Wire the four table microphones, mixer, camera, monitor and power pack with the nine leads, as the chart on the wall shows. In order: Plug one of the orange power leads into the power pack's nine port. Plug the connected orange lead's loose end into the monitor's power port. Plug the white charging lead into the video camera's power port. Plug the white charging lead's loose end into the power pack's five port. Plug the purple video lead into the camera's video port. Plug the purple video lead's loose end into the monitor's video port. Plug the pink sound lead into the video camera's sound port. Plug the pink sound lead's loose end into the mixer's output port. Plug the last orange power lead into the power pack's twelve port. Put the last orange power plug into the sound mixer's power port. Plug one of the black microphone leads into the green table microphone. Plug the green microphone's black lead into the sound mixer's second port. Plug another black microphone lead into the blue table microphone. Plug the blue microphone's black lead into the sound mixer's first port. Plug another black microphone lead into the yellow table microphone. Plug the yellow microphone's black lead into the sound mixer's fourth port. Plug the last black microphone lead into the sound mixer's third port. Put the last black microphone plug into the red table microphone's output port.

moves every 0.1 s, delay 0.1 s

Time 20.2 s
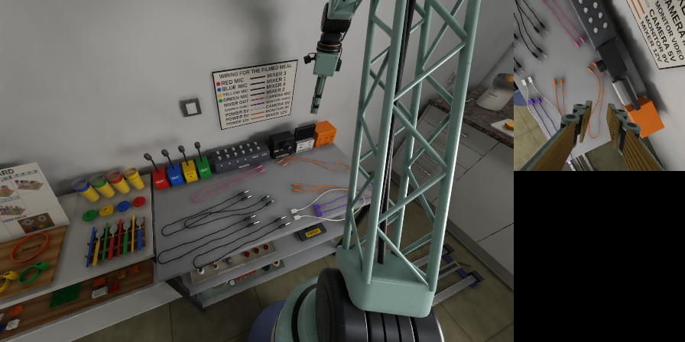C548 R568624467499600500525500597033e557477367 E478547

R501502500
R500507500e500507500
R500512500e500513500
R500516500e500517500
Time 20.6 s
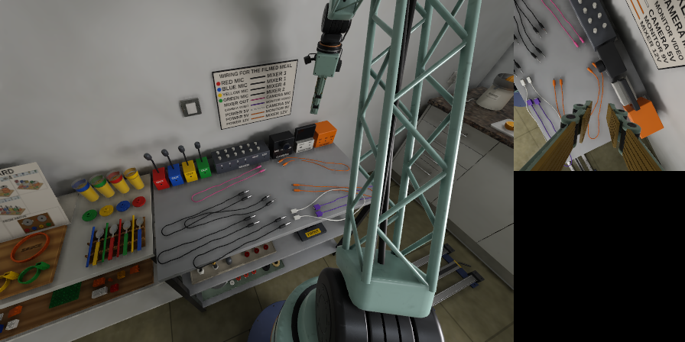C548 R568624467499600500525500597033e557477367 E478547

R500518500e500519500
R500523500e500522501
R500527500e500523502
R500524500e500522502
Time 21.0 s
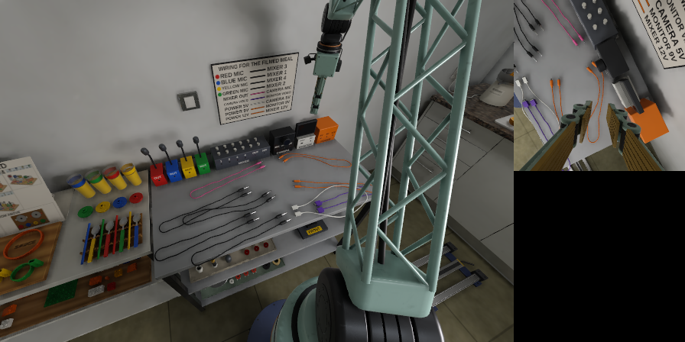C548 R568624467499600500525500597033e557477367 E478547

R500520500e500520500
R500519500e500520499
R500522500e500521500
R500521500e500521500
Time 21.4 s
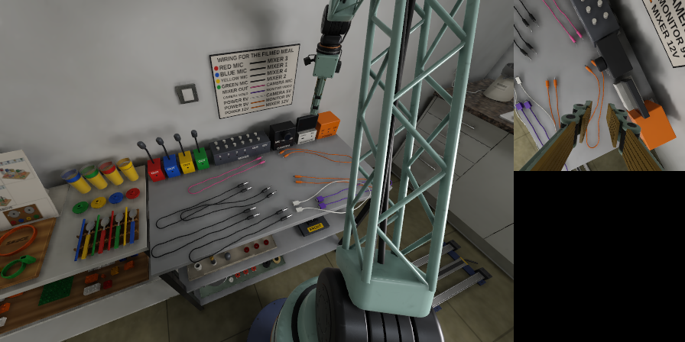C548 R568625467499600500525500597033e557477368 E478547

R500520499e500521500
R500521499e500521500
R500521500e500521500
R500521500e500521500
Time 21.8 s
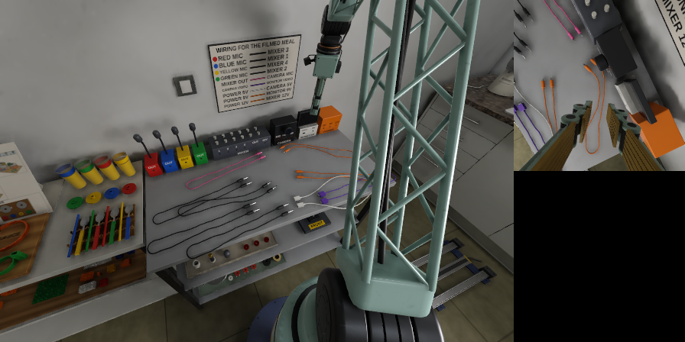C548 R568625467499600500525500597033e557477368 E478547

R500521500e500521501
R500521500e500520501
R500519500e500519500
R500519500e500520500
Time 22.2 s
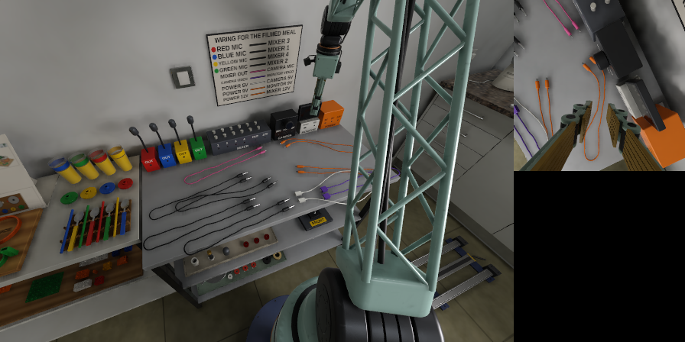C548 R568626467499600500525500597033e557477368 E478547

R500520500e500521500
R500520500e500521500
R500520500e500521500
R500521500e500521500
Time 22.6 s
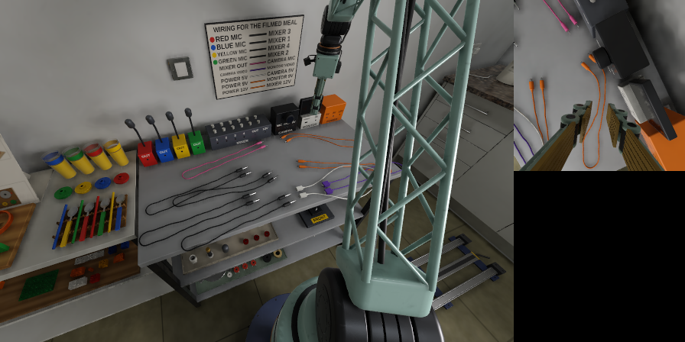C548 R568625467499600500525500597033e557477368 E478547

R500521500e500521500
R500521500e500521500
R500521500e500521500
R500519500e500520499
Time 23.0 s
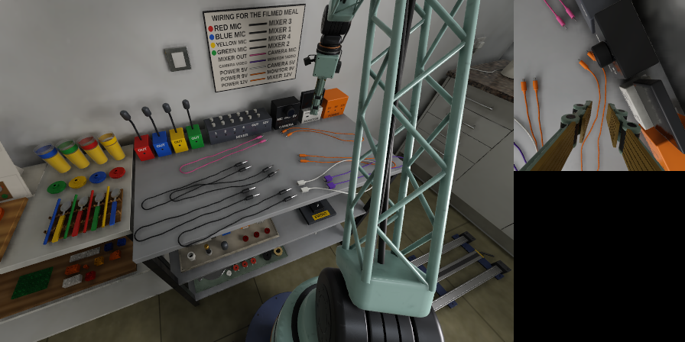C548 R568625467499600500525500597033e557477368 E478547

R500514500e499518498
R500509500e499513498
R500504500
R500501500
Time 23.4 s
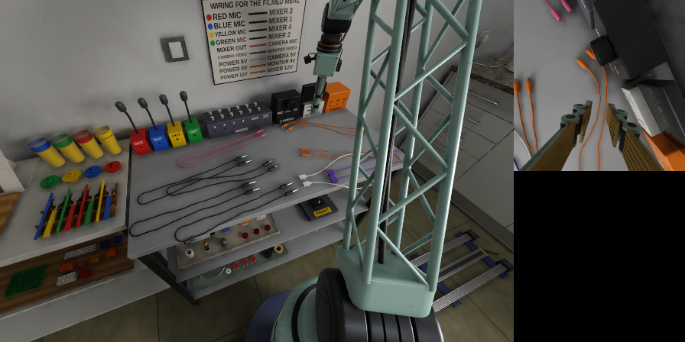C548 R568623467499600500525500597033e557476367 E478547

hold
hold
hold
R500502501500499500500
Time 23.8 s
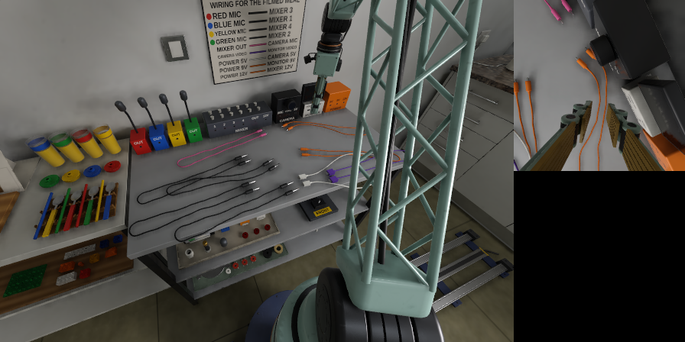C548 R568624467499600500525500597033e557477367 E478547

R499507503
R497514504500498500500
R497522505500496500500
R498528504500496499500
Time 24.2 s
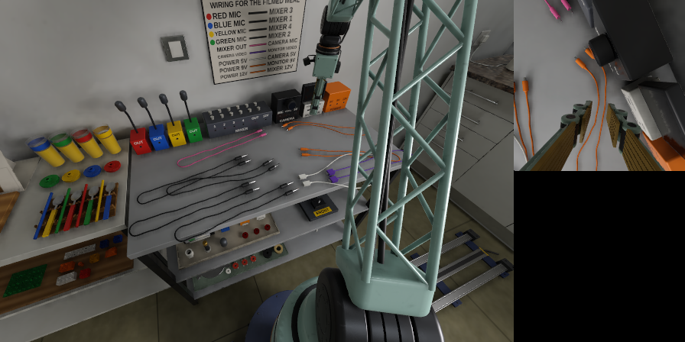C548 R568627468499600500523500597033e557478369 E478547

R499529503500497499500
R499525501501498500500
R500520500
R500517500501499500500
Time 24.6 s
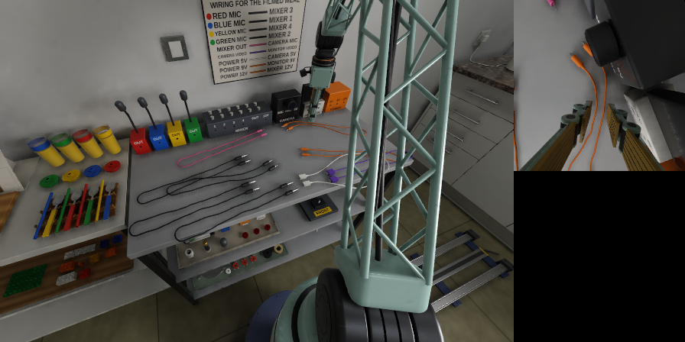C548 R567638469500600500518500598033e557484375 E478547

R500512501
R500509500500500500468
R500505500
R500504500
